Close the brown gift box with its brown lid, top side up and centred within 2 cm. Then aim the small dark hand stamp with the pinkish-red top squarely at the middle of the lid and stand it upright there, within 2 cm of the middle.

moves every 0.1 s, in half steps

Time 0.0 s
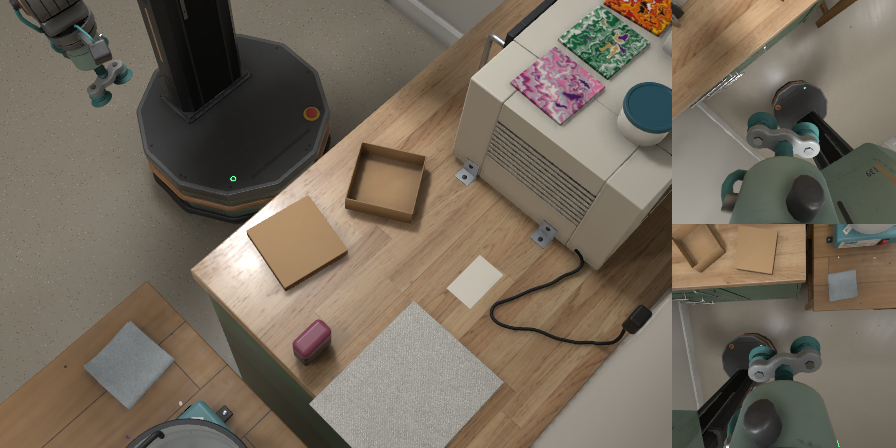C564 R416749425525596485446501416040e423679500 L510757504489599490401490508040e524688583

hold
R500506500 L500504500
R500518500e500518500 L500518500e500518500
R500534500e500536500 L500536500e500536500
R500546500e500544500 L500548500e502544500
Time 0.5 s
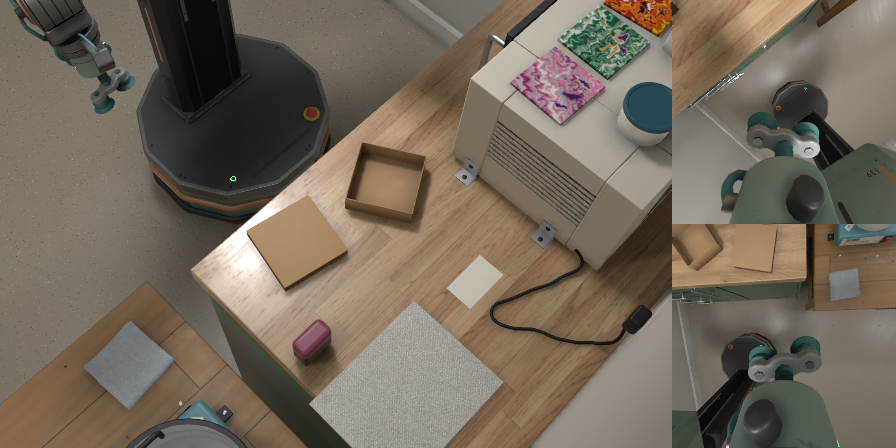C564 R416755425525596485446501416040e424683500 L510763504489599489401490508040e524692583

R500548500e502542498 L500548500e504544499
R500544500e502540498 L500542500e502542498
R500538500e500538500 L500538500e500538500
R500528502e497536504 L500530502e496534501
R500512500e495524505 L500514502e494522503
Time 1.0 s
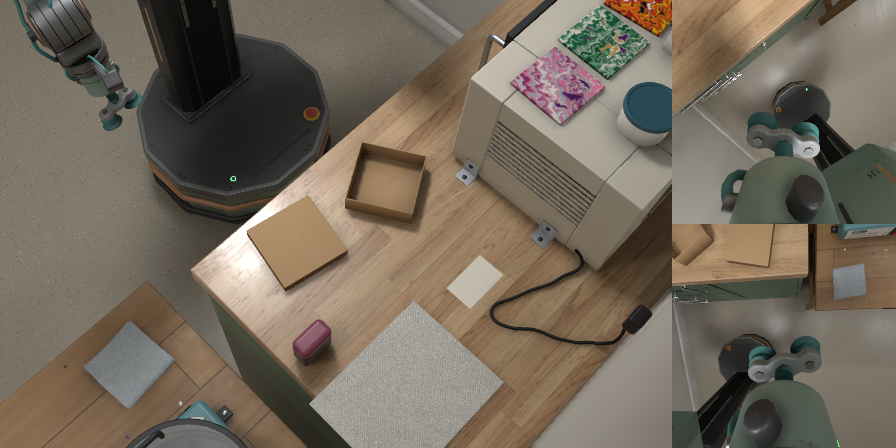C564 R416766425525596485446501416040e424694500 L510774504489599490401490508040e524703583

R500502500
L500498500
hold
hold
R519516492500498500500
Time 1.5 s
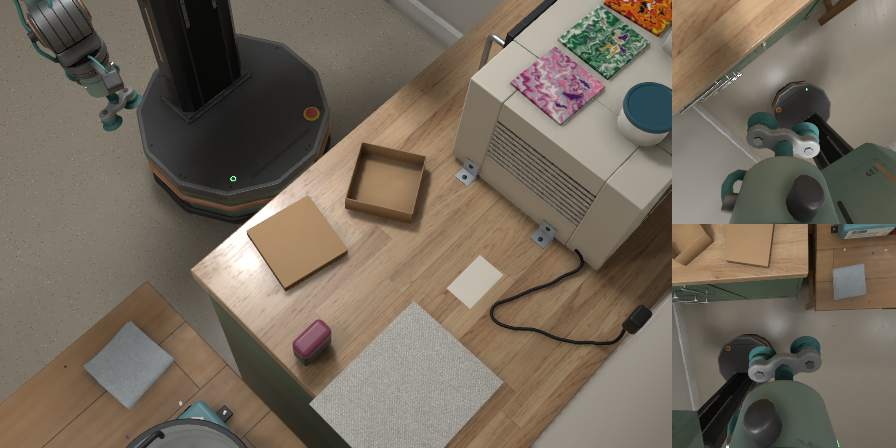C564 R417766425525596485446501416040e423695500 L510773504489599490401490508040e524704583

R540534485498496502500
R559550478496494501500
R574562471494492501500
R581568470494492503500
R580568472492492503500e560544476
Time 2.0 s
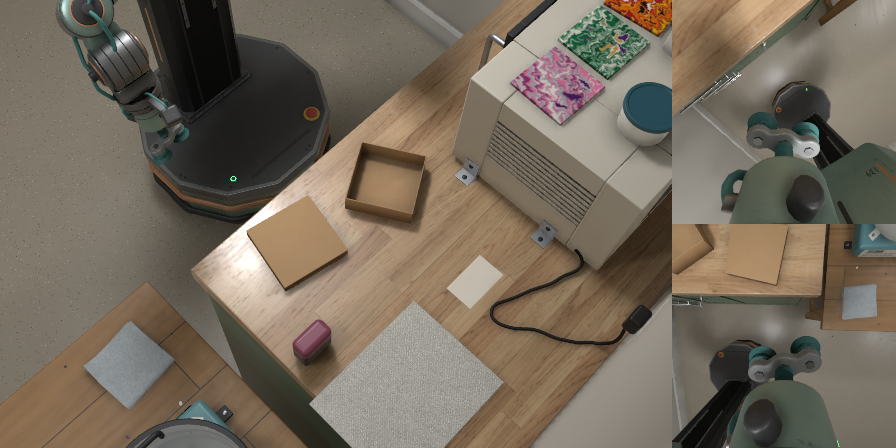C564 R435782418524596483452496412040e434702494 L510773504489599490401490508040e524704583

R580566472492490503500e547540478
R579568470491490505500e523526479
R579566470492490503500e507516475
R581566470492488503500e502518470
R581566470491488505500e512528467
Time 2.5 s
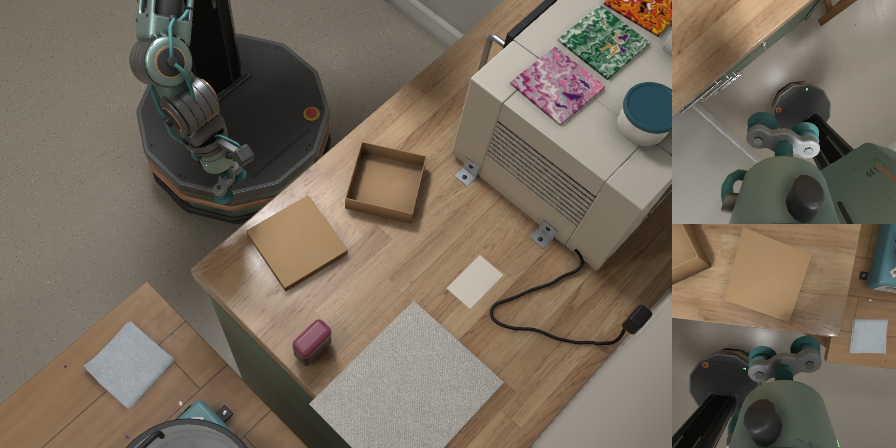C564 R458801410522595479462488408040e441710487 L510773504489599489401490508040e524704583

R581564470491488505500e523538467
R583562469489488505500e529546465
R581558468489488507500e534552470
R566546472493490505500e524544473
R547530478496494503500e509530477
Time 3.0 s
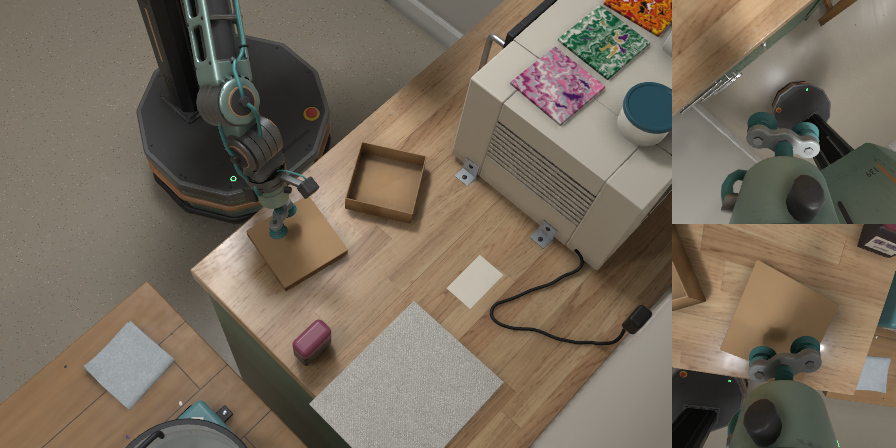C564 R478816402519595475472481406040e448723477 L511773504489599489401490508040e524704583

R524514489e504514488
Re502504498
R500498500498500500500
hold
R500500500
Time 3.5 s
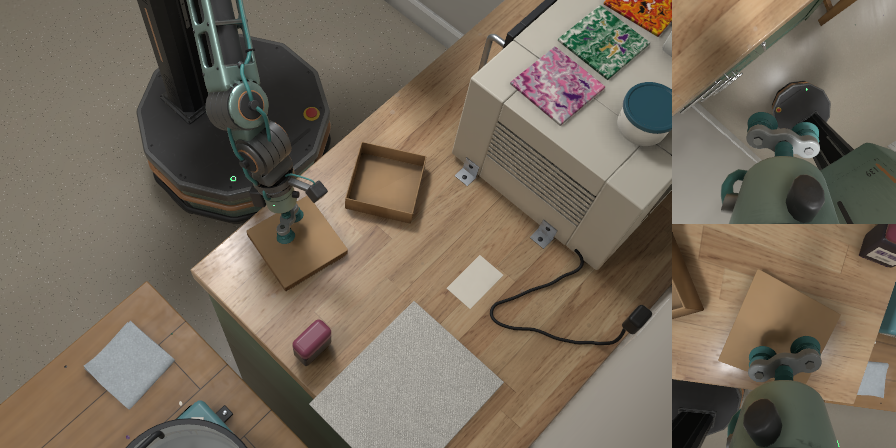C564 R480817401519595473473479406040e448725476 L510773504489599489401490508040e524704583

hold
R502504498500500500460
R507514495
R511524491
R512532487498498500500
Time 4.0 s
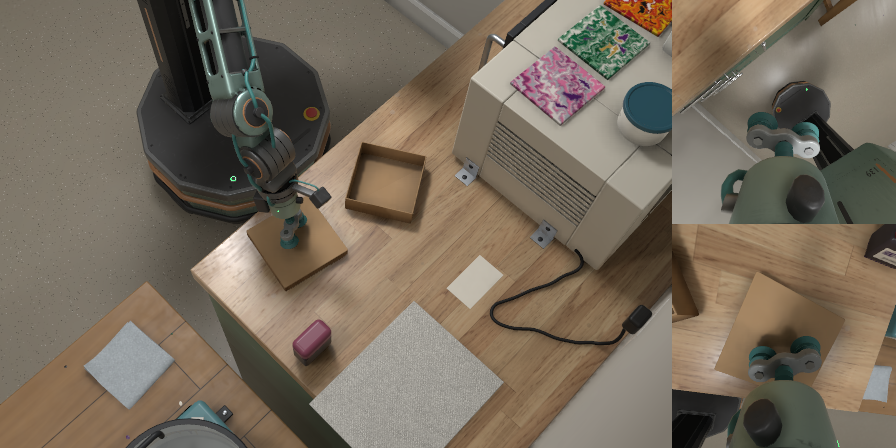C564 R482821400519595473473479406000e449727474 L510773504489599489401490508040e524704583

R509532489
R507522491
R505514493
R505512493
R503510494
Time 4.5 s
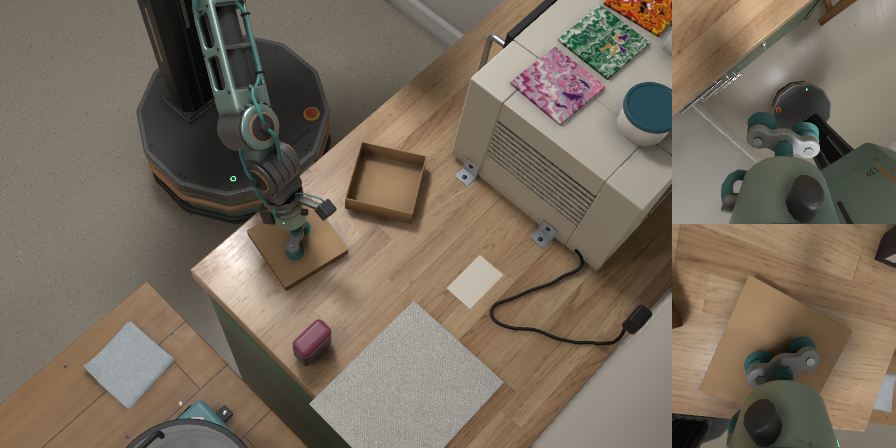C564 R484826397519594473474478406000e450732471 L510773504489599489401490508040e524704583

hold
R500502498500500498500
hold
hold
R500494500
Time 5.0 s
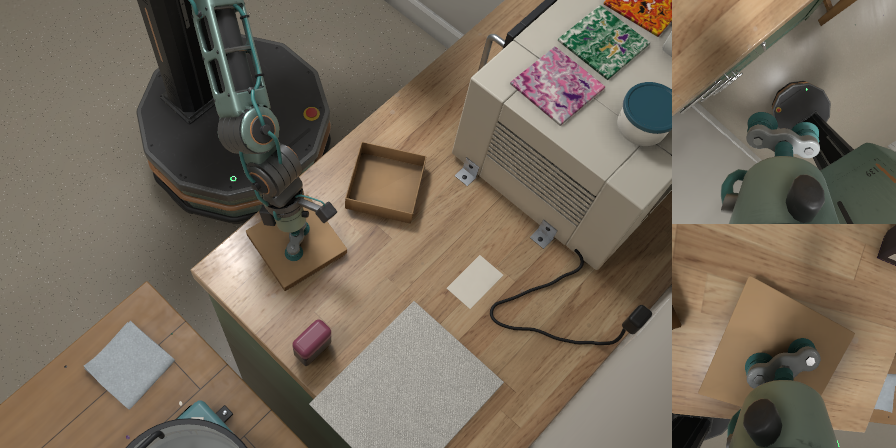C564 R483826397518595474473480406000e450733470 L510773504489599489401490508040e524704583

R502482500
R507464505496498497500
R516450514496492499500
R535442529494482499500
R551444541492472501500
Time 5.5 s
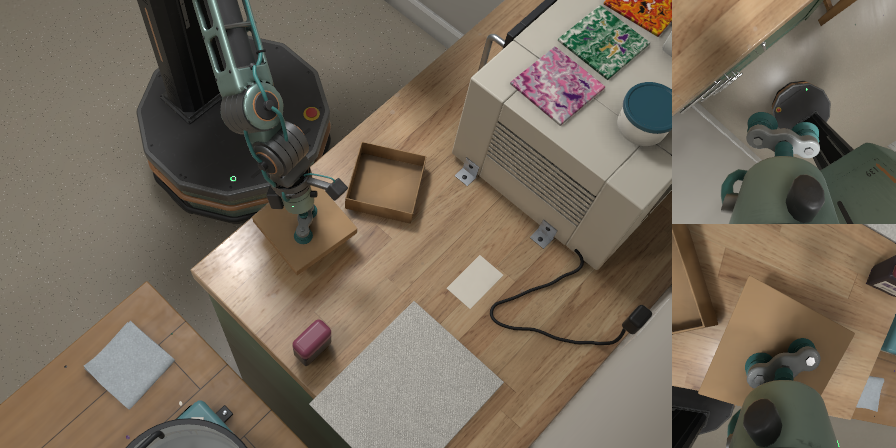C564 R489814402521594474483478404000e449727475 L510773504489599490401490508040e524704583

R560454548492468501500e509474541
R564468553492466499500e509480536
R566480553492466499500e508484529
R568486553492466499500
R566492553492466497500
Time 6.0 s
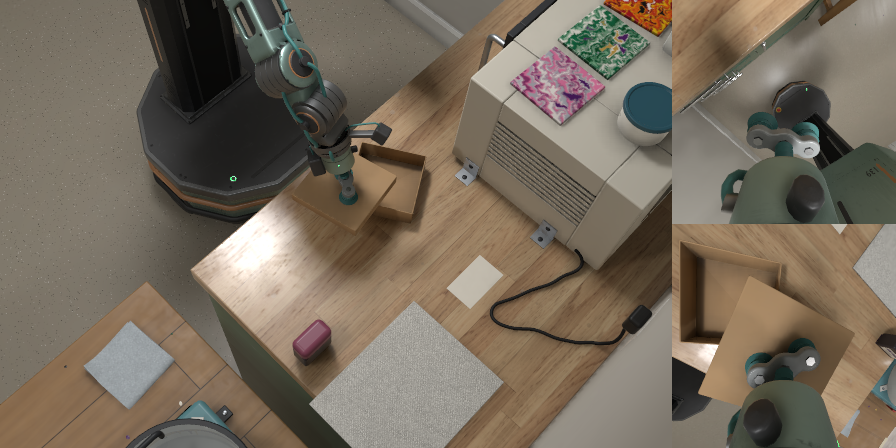C564 R505807415526593476512472405000e452722485 L510773504489599490401490508040e524704583

R565498555492466497500e511498522
R564504553493466495500e510502515
R558508548493468495500e512506514
R546510536495474495500e507504505
R527508522497484496500e504502499
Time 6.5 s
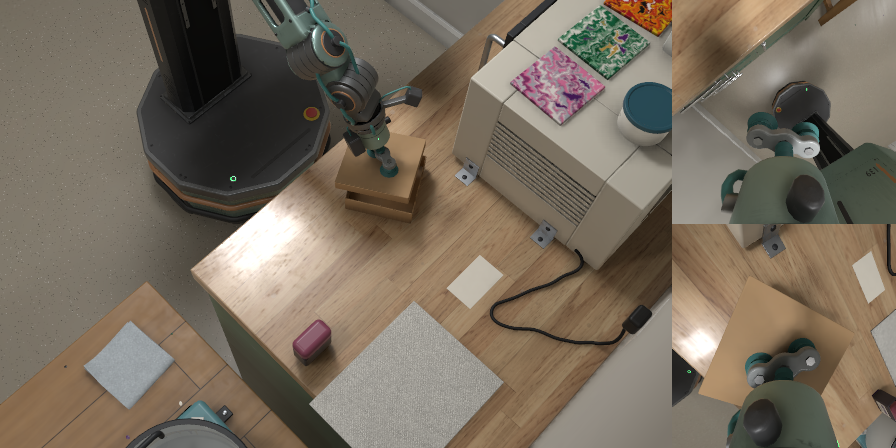C564 R522809429534592480540467415000e456723489 L510773504489599489401490508040e524704583

R511506509497492496500e502500500
R504502503
hold
hold
R500512498501500496500
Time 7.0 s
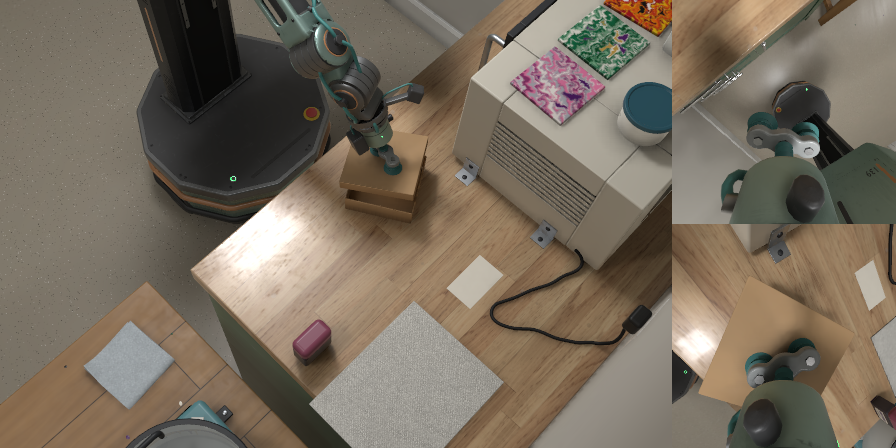C564 R523809430535591480542466416000e456723489 L510773504489599489401490508040e524704583

R500524498501500494500
R500526498
R501520496
R503512492
R508504487
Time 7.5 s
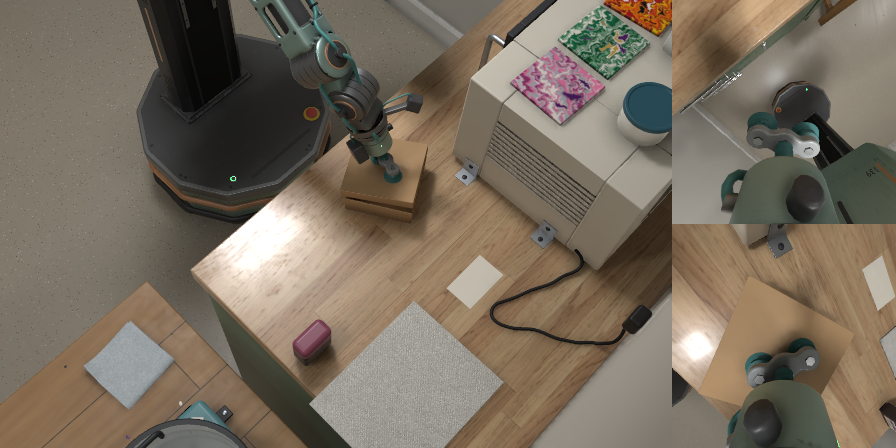C564 R524814429536591481542466416000e457726487 L510773504489599489401490508040e524704583

R508502485
R508504485
R507508491506500499500
R504512497512500504500
R502516498511498506500
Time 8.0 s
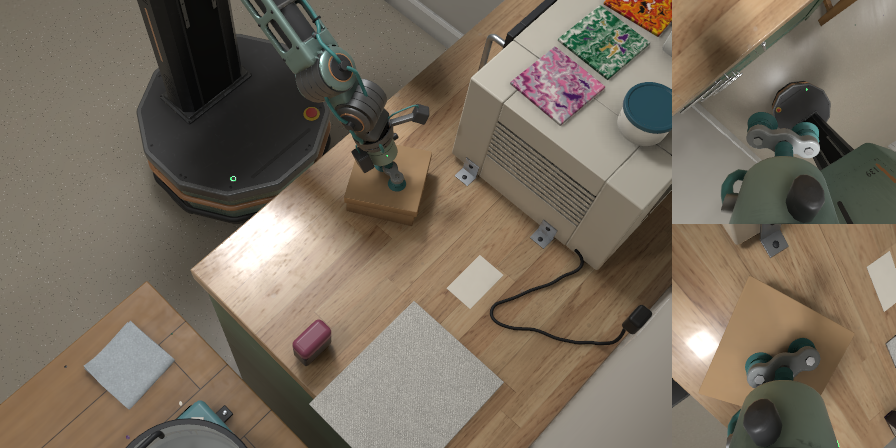C564 R525817426533593486543472414000e457730482 L510773504489599489401490508040e524704583

R500518500512498504500
R498516502510500501500
R498514502
R500508502500500498500
hold
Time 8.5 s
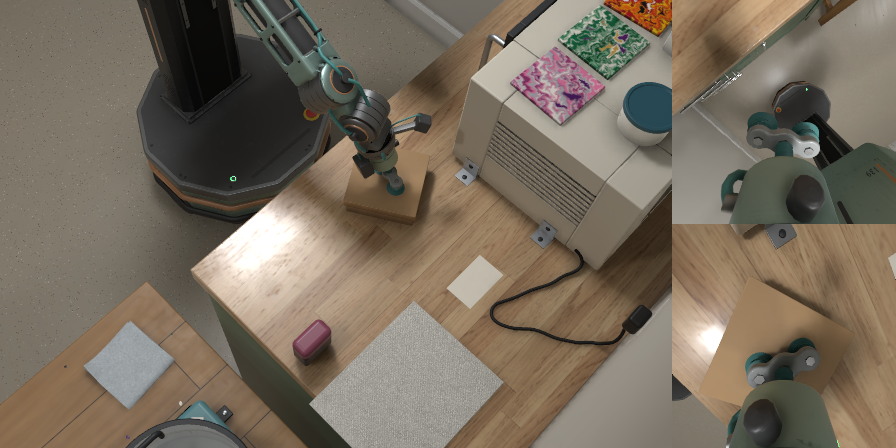C564 R525820427530595492544479413000e457734478 L510773504489599489401490508040e524704583

hold
hold
R500502498502500500530
R500498498
R498494500
R498486498
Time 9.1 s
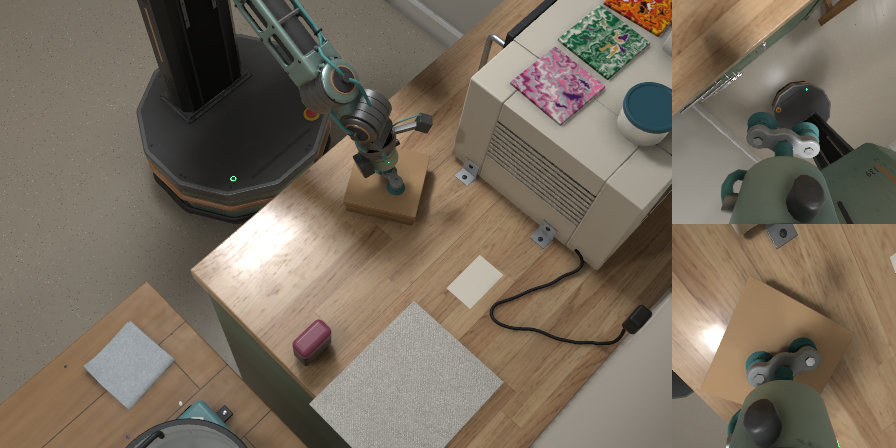C564 R525819427529595493544480413040e457734478 L510773504489599490401490508040e524704583

R495470493
R490452483498500498500
R481440461493498495500
R471434442489496492500
R465444427487494490500
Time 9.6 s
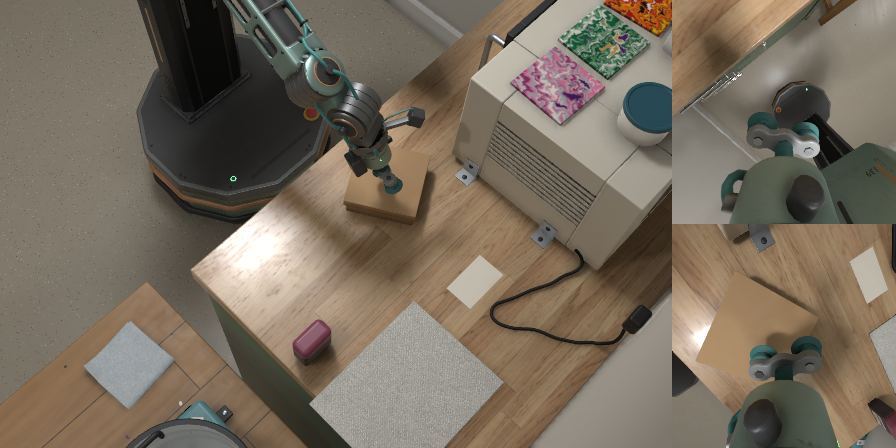C564 R522808421532594489544475414040e451728476 L510773504489599489401490508040e524704583

R460454418483494490500e473490478
R457466414481494491500e477498479
R459474414481494491500e477504473
R459482410479496493500
R457488410476496495500
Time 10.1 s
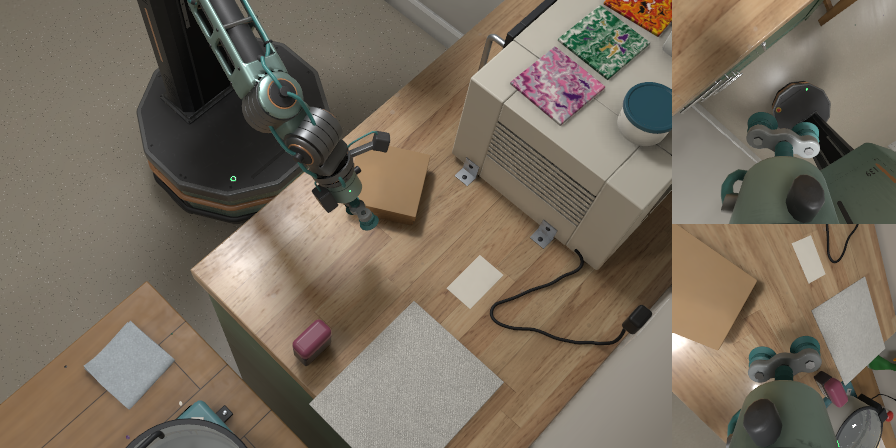C564 R509797394541587474546456423040e444728468 L510773504489599489401490508040e524704583

R457492410476496497500
R458494408476496499500
R460498408474496499500
R462502408474498501500
R462506406473500503500
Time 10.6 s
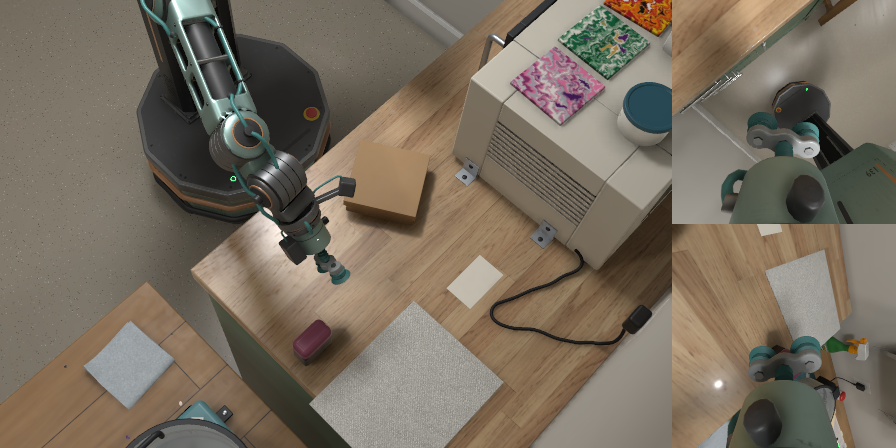C564 R498796369544579457548439437040e439736458 L510773504489599489401490508040e524704583

R466510409473500505500
R475512426477500505500
R485510448483500504500
R493504473490500503500
hold
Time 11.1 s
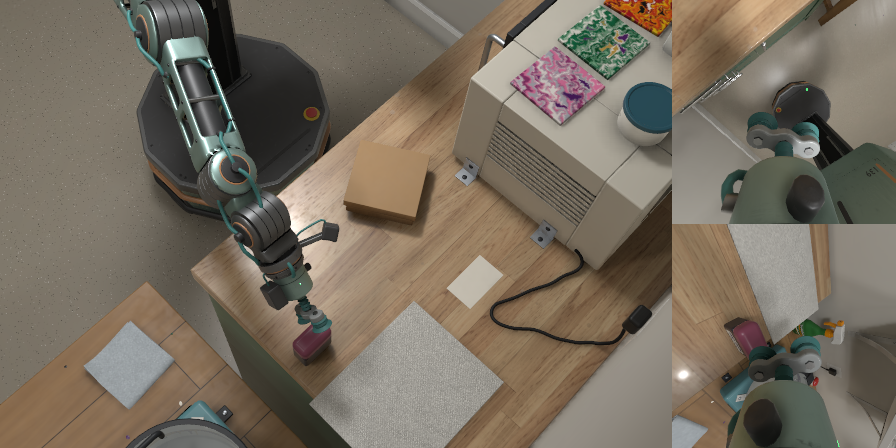C564 R492798351541572443551431449040e436749450 L510773504489599490401490508040e524704583

hold
hold
R504516497
R509534491502500502500
R509536489
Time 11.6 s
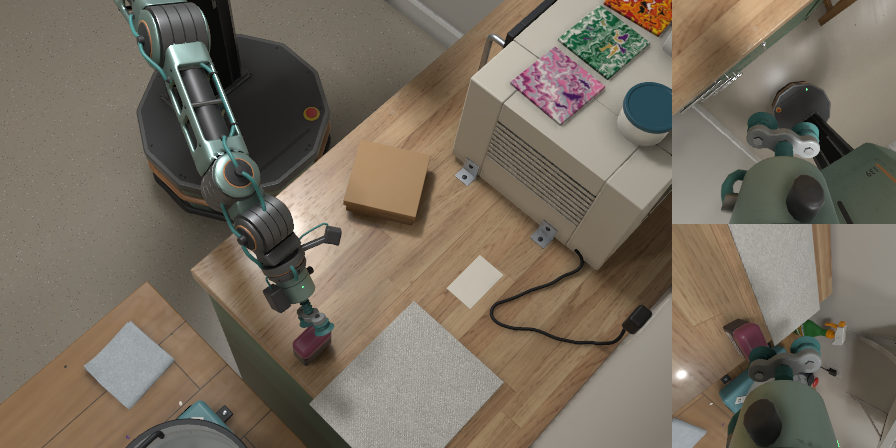C564 R493802350540572443552431449040e436753449 L510773504489599489401490508040e524704583

R509530491
R504518497
R502512498
R505508495
R509508491
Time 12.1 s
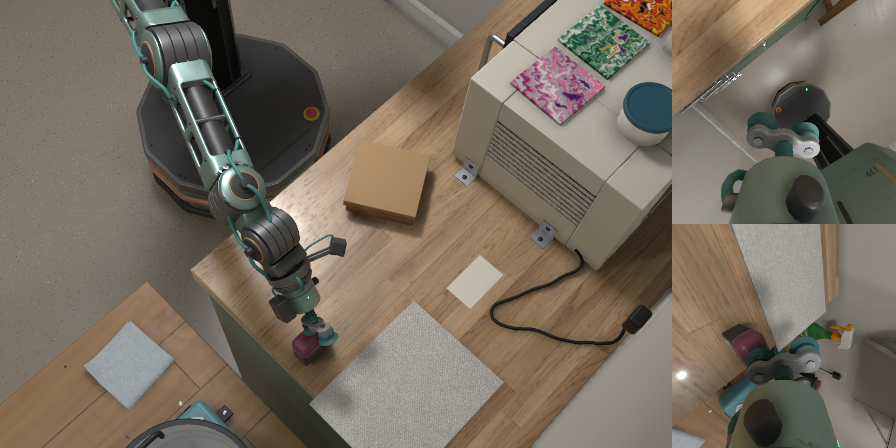C564 R494806349540572443552431449040e436761447 L510773504489599489401490508040e524704583

R514510488500498500500
R510508487
R499504492500502500500
hold
hold
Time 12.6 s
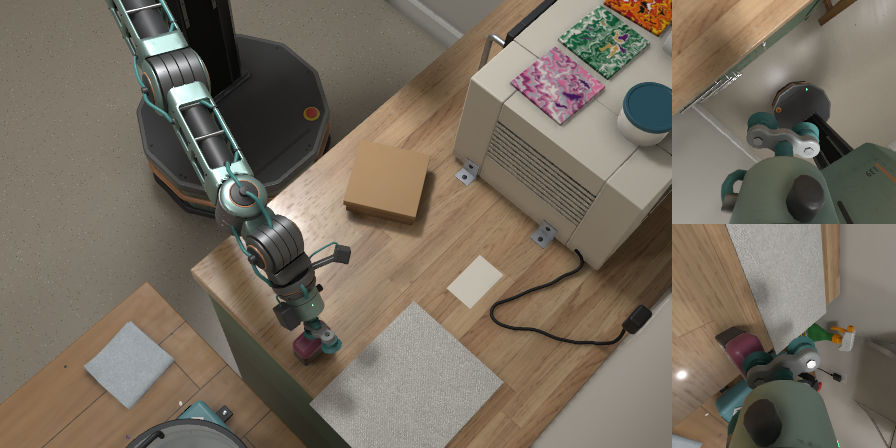C564 R496808346540573444552432449040e434773444 L510773504489599489401490508040e524704583

hold
R498504500502500502460
R494506503505500505500
R489506507507500505500
R489506509507500507500
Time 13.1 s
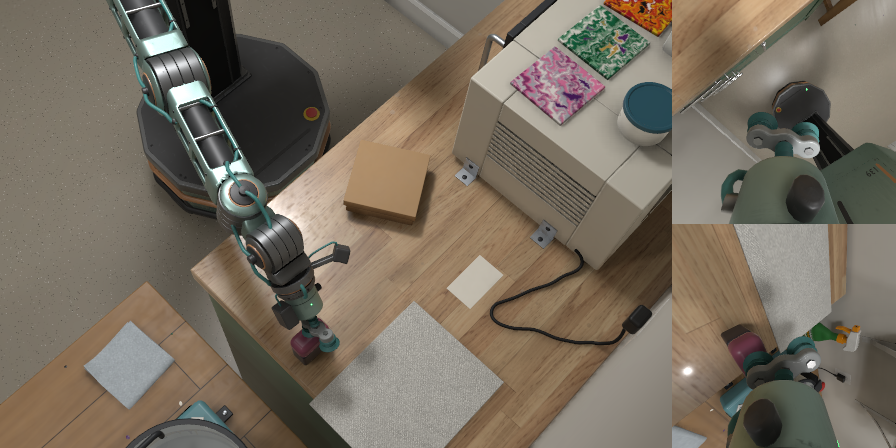C564 R495808347538576446554435446000e434773444 L510773504489599489401490508040e524704583

R487510508509500509500e503484504
R489510511509500509500e504486503
R491508509507500507500
R493508507505500505500
R496502501502500502500
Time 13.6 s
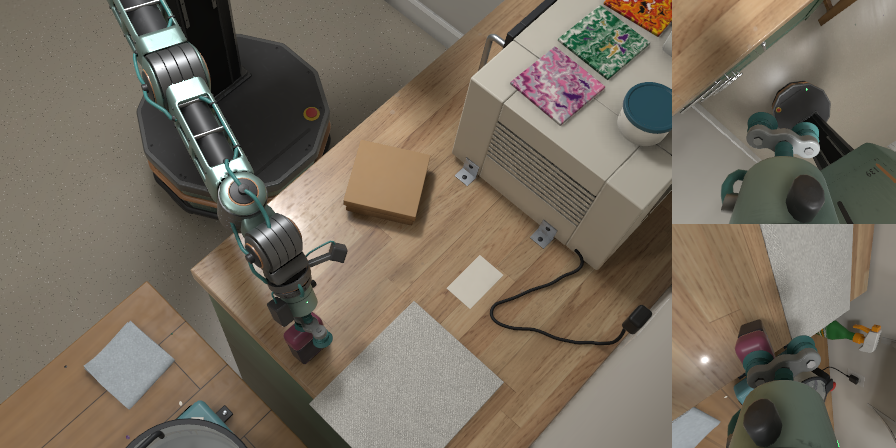C564 R491811350531583453559445441000e434770444 L510773504489599490401490508040e524704583

hold
hold
hold
hold
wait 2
R503496490e502486502
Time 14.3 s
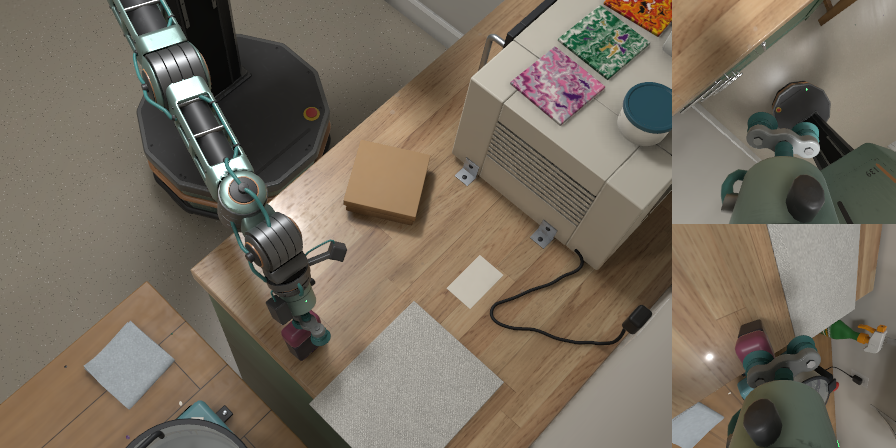C564 R491811351530584455560447440000e434770444 L510773504489599489401490508040e524704583

R501484494e501460504
R502470500e499444508
R509460511496496497500e502432514
R519456527498492498500e508428519
R534458551502488502500
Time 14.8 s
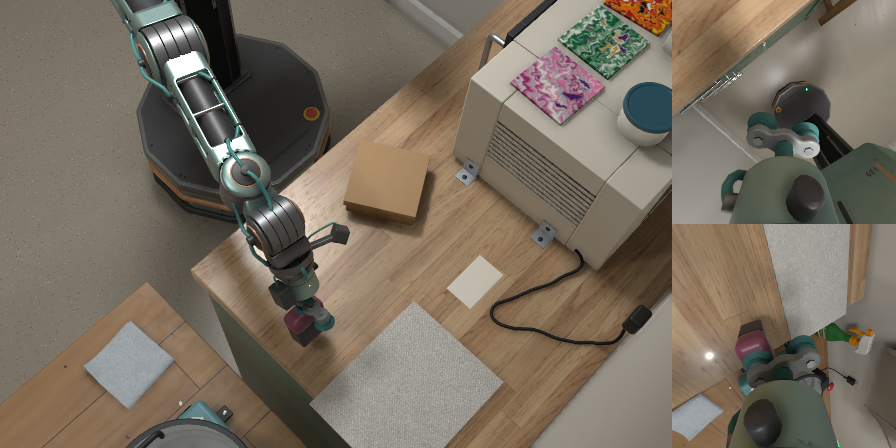C564 R492803355530585456562448442000e436757447 L510773504489599490401490508040e524704583

R541462570504484503500
R546468579504482503500
R546472583505482505500
R547478585505482505500
R550486583506482503500
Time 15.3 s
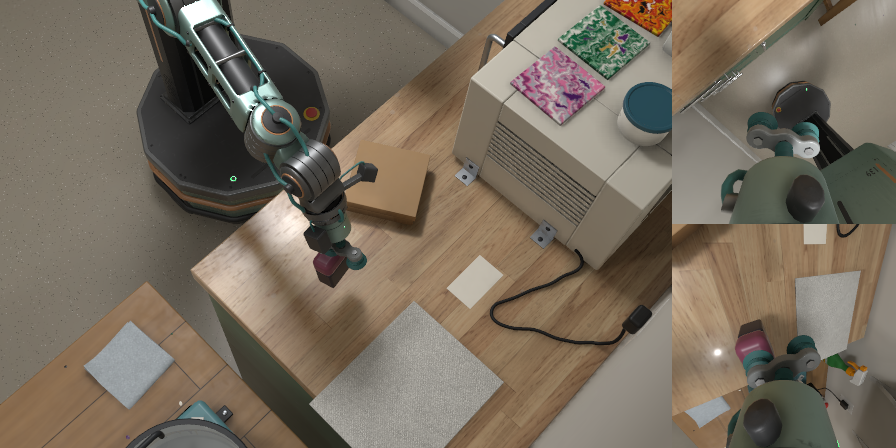C564 R505794380529591469576459450000e441739458 L510773504489599490401490508040e524704583

R550488583504482503500
R547490585503482504500
R547492587503482504500
R547494587503482504500
R547496585503482504500
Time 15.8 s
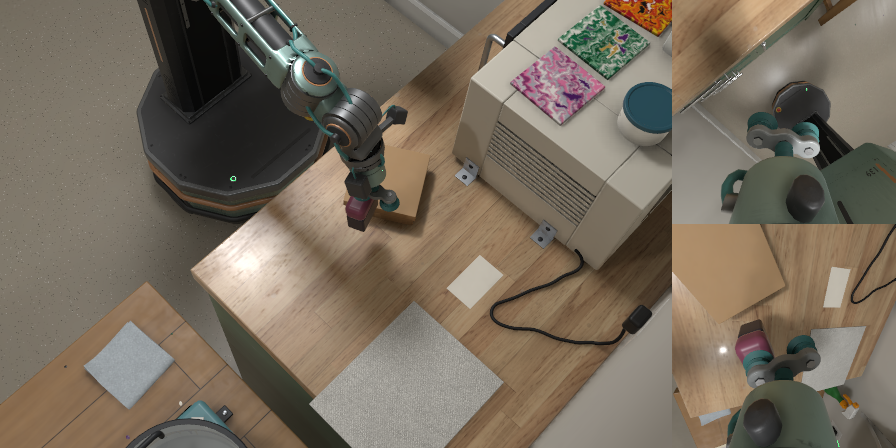C564 R518792404524595480587470462000e448731470 L510773504489599490401490508040e524704583

R547500585503482504500
R547504585503482504500
R548508583503482504500
R538508565502486502500
R525508542500490498500
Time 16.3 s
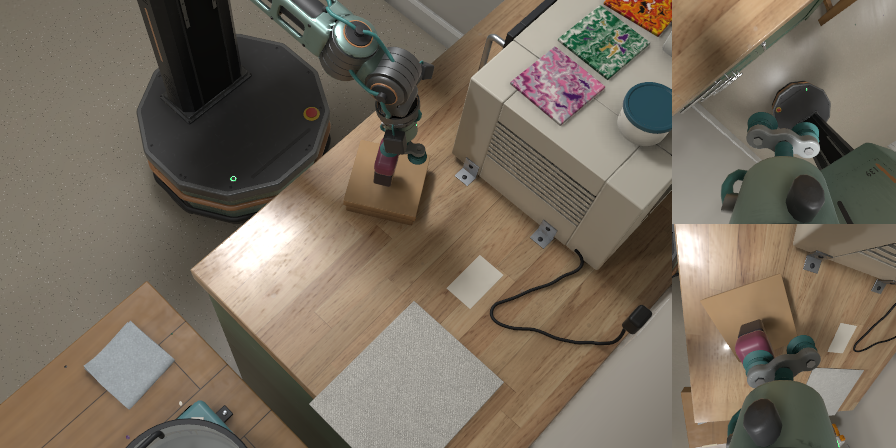C564 R529794425517598487595480475000e456731479 L511773504489599489401490508040e524704583

R514506520501494496500
R503502504499498492500
R500500498497500490500
R500498498495500489500
hold
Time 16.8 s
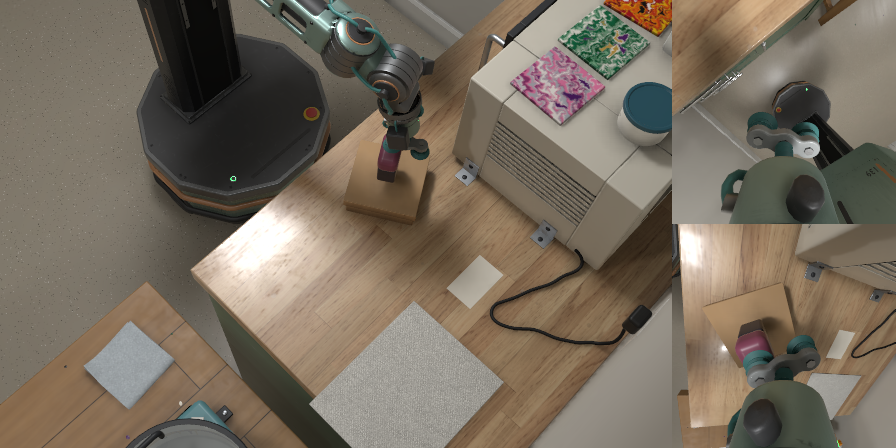C564 R530795427519597488595479477000e456730480 L510773504489599490401490508040e524704583

hold
hold
hold
R503498496497500492500
R504498497
hold
